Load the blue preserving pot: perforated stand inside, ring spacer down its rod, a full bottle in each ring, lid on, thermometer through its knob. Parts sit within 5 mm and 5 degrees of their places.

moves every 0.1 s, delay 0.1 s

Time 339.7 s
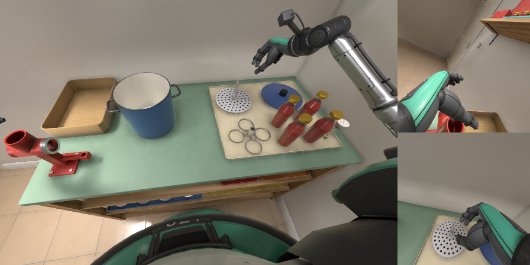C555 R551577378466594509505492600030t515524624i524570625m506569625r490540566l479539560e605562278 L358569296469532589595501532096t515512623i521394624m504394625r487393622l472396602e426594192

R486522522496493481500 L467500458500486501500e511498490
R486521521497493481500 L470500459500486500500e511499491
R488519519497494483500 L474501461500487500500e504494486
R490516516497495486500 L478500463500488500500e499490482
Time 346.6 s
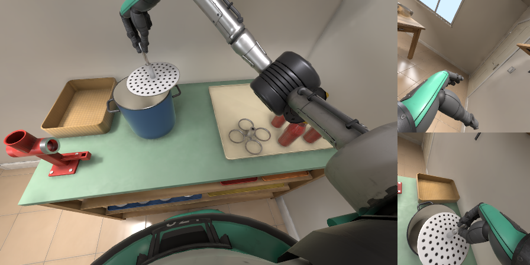C555 R454552359501600500417501556000t514541624i525555627m506549623r490542556l478542551e537544310 L336570262440532573578501563096t515512623i521394624m504394625r487393622l472396602e429588178

R484500494501495501500
R492499496500497501500
R496499498
hold
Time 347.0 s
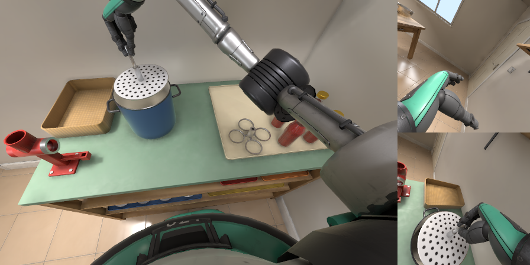C555 R447552356500600500413500550000t514541624i525555627m506549623r490542556l478542551e534543309 L336569262440532573578501563096t515512623i521394624m504394625r487393622l472396602e429588178

R500499500
hold
hold
hold
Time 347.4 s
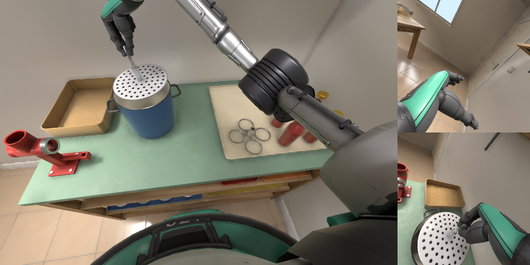C555 R447552357499600500413499550000t514541624i525555627m506549623r490542556l478542551e534544309 L336569262440532573578501563096t515512623i521394624m504394625r487393622l472396602e429588178

hold
hold
hold
hold
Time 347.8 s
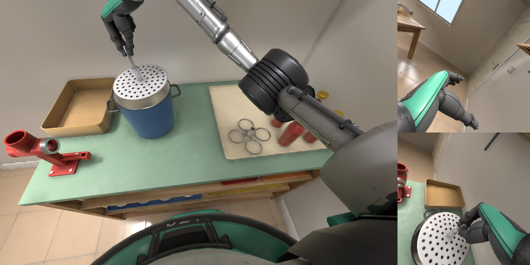C555 R447552357499600500413499550000t514541624i525555627m506549623r490542556l478542551e534544309 L336569262440532573578501563096t515512623i521394624m504394625r487393622l472396602e429588178

R501499499500500501500
R502500499500500502500
R503502498499500503500
R504504498498500504500
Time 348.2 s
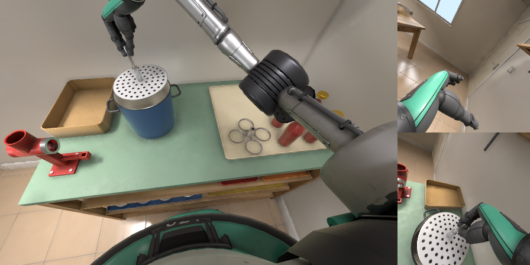C555 R448552356498600500413498550000t514541624i525555627m506549623r490542556l478542551e535545309 L336569262440532573578501563096t515512623i521394624m504394625r487393622l472396602e429588178

R504505498498500504500
R503507498499500503500
R502511498499500503500
R501518499e508511498
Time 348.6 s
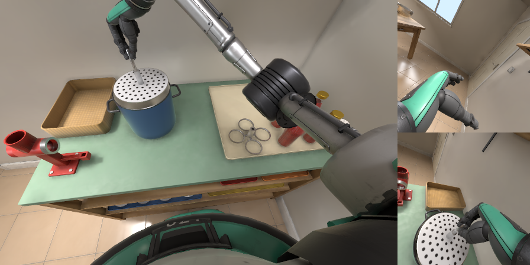C555 R449555355493600498414495550000t514541624i525555627m506549623r490542556l478542551e538550308 L336569262440532573578501563096t515512623i521394624m504394625r487393622l472396602e429588178

R501526500
R500534500
R500542500
R500548500
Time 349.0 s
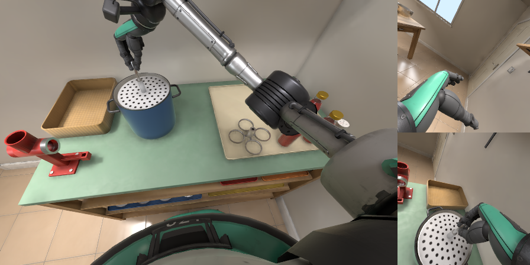C555 R449567356491600497414494550000t514541624i525555627m506549623r490542556l478542551e541557306 L336570262440532573578501563096t515512623i521394624m504394625r487393622l472396602e429588178

R501551500
R501551499
R501549499
R500544499
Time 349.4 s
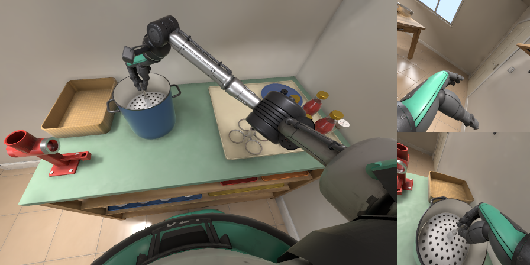C555 R449588356491600497414494550000t514541624i525555627m506549623r490542556l478542551e543566302 L336570262440532573578501563096t515512623i521394624m504394625r487393622l472396602e429588178

R500538500
R500527500
R501519499
R500509499
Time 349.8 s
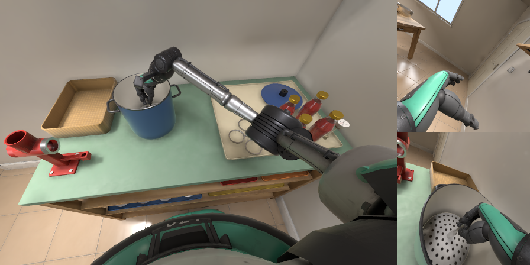C555 R449602356491600497414494550000t514541624i525555627m506549623r490542556l478542551e543570299 L336570262440532573578501563096t515512623i521394624m504394625r487393622l472396602e429588178

R500505500
R500501500
hold
hold
hold
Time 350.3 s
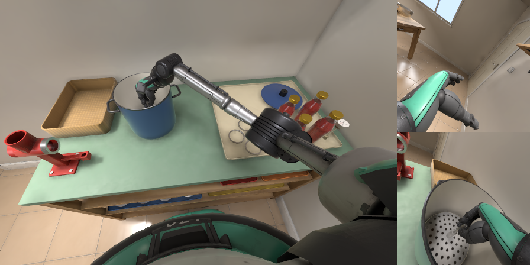C555 R449604356491600497414494550000t514541624i525555627m506549623r490543556l478542551e543571299 L336570262440532573578501563096t515512623i521394624m504394625r487393622l472396602e429588178

Rr500501500
R500500500t502504498i498496498m500503501r500500502l500499501
Rt501493500i500506499m500512502r500498506l501497503
Rt501486501i500511500m501516502r500498505l501498507
Rt500485501i501511499m500514502r500498507
Rt500490501i500509499m500515502l500500504
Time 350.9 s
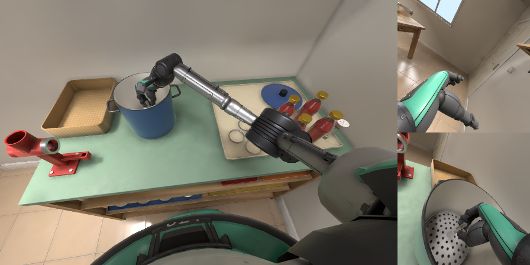C555 R449604356491600497414494550019t515529624i525565626m507563625r490540562l479539557e543571299 L336570262440532573578501563096t515512623i521394624m504394625r487393622l472396602e429588178

Ri499504499m500507501r500500504
Rt500499500i499501500m500503500l500500501
Ri499499500m500499500
Rm500498500
Ri500499500
hold
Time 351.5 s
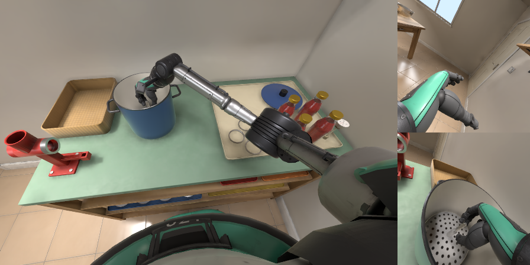C555 R449604356491600497414494550027t515526625i524568625m506568625r490540566l478539559e543571299 L336570262440532573578501563096t515512623i521394624m504394625r487393622l472396602e429588178

hold
R500496500t500495500i500506500m500506500
R500489500t500491500i500509500m500509500
R500476500
R501464500
R502453500
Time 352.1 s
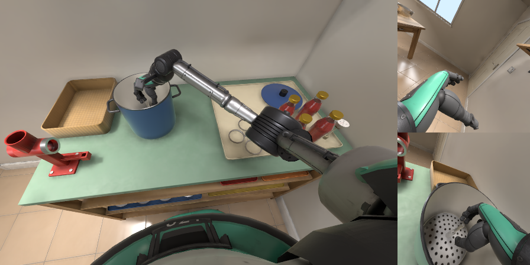C555 R449598356491600497414494550043t515518625i524576625m506576625r490540566l478539559e543568301 L336570262440532573578501563096t515512623i521394624m504394625r487393622l472396602e429588178

R504449499e502479513
R511449498
R519453496
R527461496
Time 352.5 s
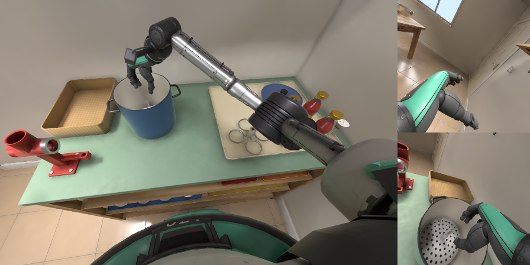C555 R452578355491600497414494550045t515517625i524577625m506577625r490540566l478539559e546561305 L336570262440532573578501563096t515512623i521394624m504394625r487393622l472396602e429588178

R529469495
R523480496
R514489497
R506496499
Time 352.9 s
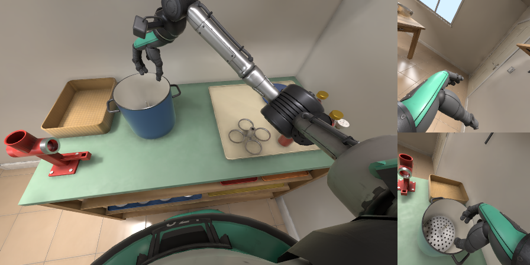C555 R461567353491600498414494550045t515517625i524577625m506577625r490540566l478539559e552560306 L336569262440532573578501563096t515512623i521394624m504394625r487393622l472396602e429588178

hold
hold
hold
hold
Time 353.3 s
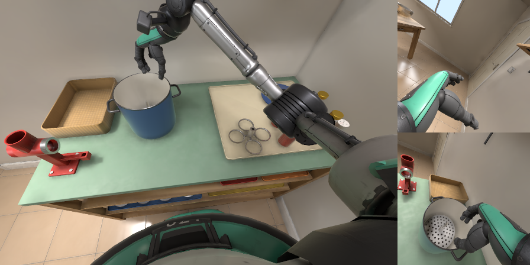C555 R462567353491600497414494550045t515517625i524577625m506577625r490540566l478539559e552560306 L336570262440532573578501563096t515512623i521394624m504394625r487393622l472396602e429588178

R502500500500499500500
R505502500500499501500e502506497
R511505500499498502500e504513494
R518509499498498503500e507521489
R527513500498498504500e510526485
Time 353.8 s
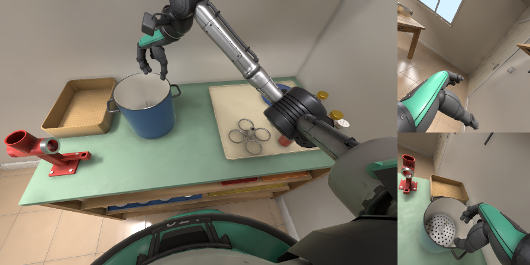C555 R465568353490599496413493549045t515517625i524577625m506577625r490540566l478539559e554564304 L336570262440532573578501563096t515512623i521394624m504394625r487393622l472396602e429588178

R536517501498498505500e513531479
R545521502499499505500e515534474
R554526501499500504500e517536469
R563531500500501503500e519536465
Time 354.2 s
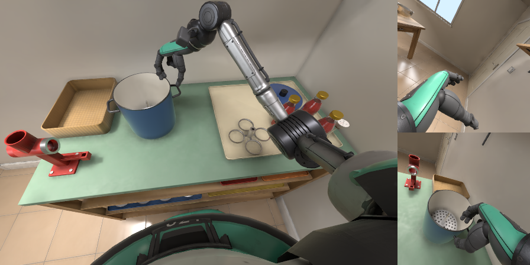C555 R480575354483598494413487547045t515517625i524577625m506577625r490540566l478539559e560578294 L336570262440532573578501563096t515512623i521394624m504394625r487393622l472396602e429588178

R570535497500502501500e521534460
R576537493501504498500e522530457
R580538488502504496500e522525454
R581537482502504494500e521521454
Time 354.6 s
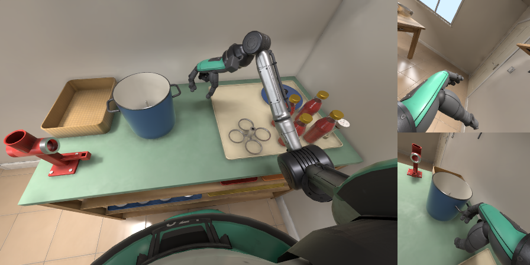C555 R509589352481598496415486551045t515517625i524577625m506577625r490540566l478539559e569590276 L336569262440532573578501563096t515512623i521394624m504394625r487393622l472396602e429588178

R578533479501504492500e520516456 L500500499500499500500
R572529476501504491500e519511460
R563523476501503490500e517507465
R551517478500502491500e514504471
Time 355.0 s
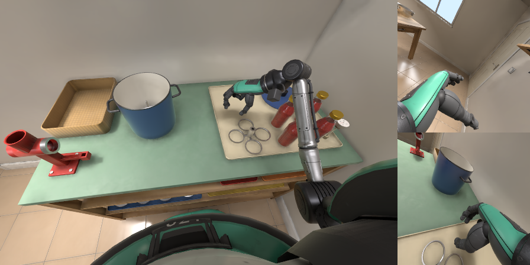C555 R540602344490600500417492555045t515517625i524577625m506577625r490540566l478539559e576596259 L336569262439532573577501564096t515512623i521394624m504394625r487393622l472396602e429588179

R539512482499501493500e510501479
R526507488499501495500e507500486
R513503494
R504501498500500498500
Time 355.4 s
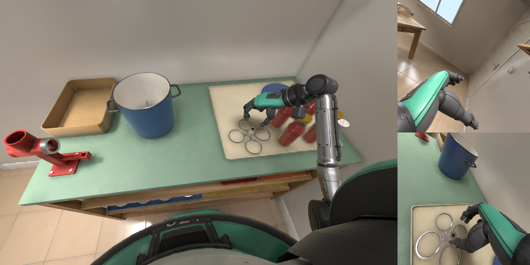C555 R554606338499600500418499557045t515517625i524577625m506577625r490540566l478539559e579596253 L336569262439532573577501564096t515512623i521394624m504394625r487393622l472396602e429588179

hold
hold
hold
R501508500
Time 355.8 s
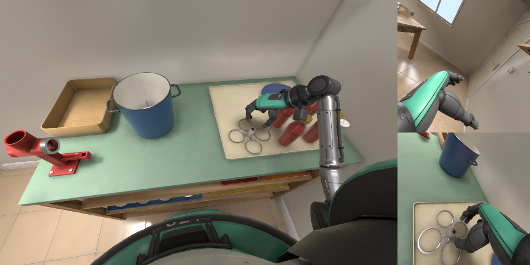C555 R555606337500600500418500557045t515517625i524577625m506577625r490540566l478539559e580596253 L336569262439532573577501564096t515512623i521394624m504394625r487393622l472396602e429588179

R501516501
R502521502
R502520502
R501513501
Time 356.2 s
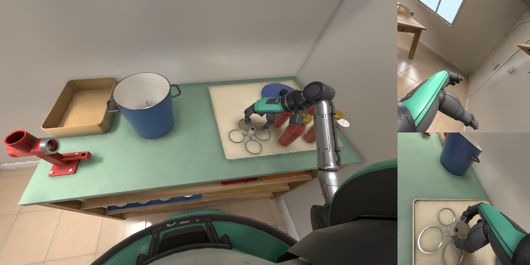C555 R555614338500600500418500557045t515517625i524577625m506577625r490540566l478539559e579597250 L336569262439532573577501564096t515512623i521394624m504394625r487393622l472396602e429588179

R500505500
hold
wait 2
R500503500t500507500i500495500m500495500
R500507500
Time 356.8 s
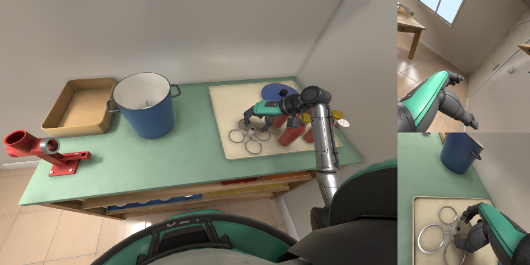C555 R555615338500600500418500557045t515517625i524577625m506577625r490540566l478539559e579597250 L336569262439532573577501564096t515512623i521394624m504394625r487393622l472396602e429588179

R500513499i500495500m500495500
R500517499499500500500t500505500i500495500m500495500
R500516499t500504500i500495500m500495500
R500511500t500504500i500495500m500495500
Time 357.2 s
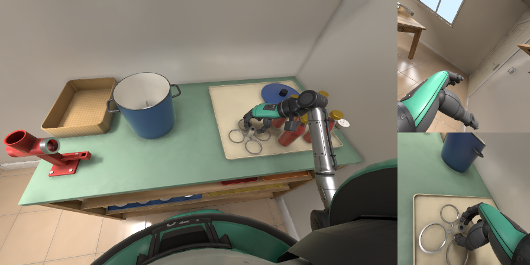C555 R555621338500600499418501557030t515525625i524570625m506570626r490540566l478539559e578597248 L336569262439532573577501564096t515512623i521394624m504394625r487393622l472396602e429588179

R500505500t500505500i500495500m500495500
Rt500505500i500495500m500495500
Rt500505500i500497500m500494500
Rt500505500i499500500m500497500
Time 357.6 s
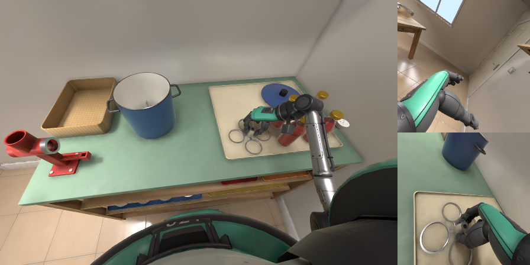C555 R555623338500600499418500557019t515530625i524565626m506564626r490540566l478539559e578597248 L336569262439532573577501564096t515512623i521394624m504394625r487393622l472396602e429588179

Rt500505499i499496499m500497499
Rt501514495i499491497m500493496r500500498l501500498
R500500500t502522492i498487496m499489495r500500497
Rt502521492i498488496l501500497
Rt502522492i498488497m499489496r500500497
R500498500t502523491i498488496r500500497l500500498
